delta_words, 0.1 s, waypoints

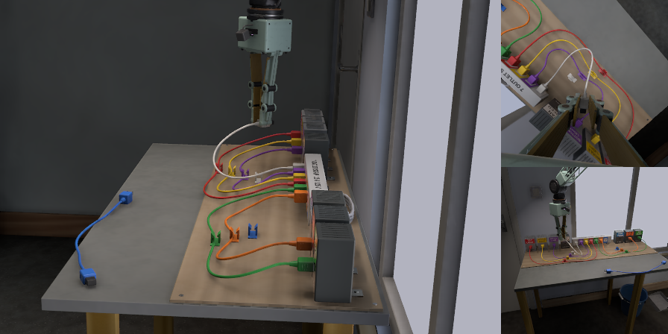R 38 370 1824, 0 100 0, -58 0 82, 21. Base. Camera 1330, 1 27 96, 100 -3 0

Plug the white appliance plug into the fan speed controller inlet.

R right 14 down 1 near 10 cw 6 close 21 B500500499
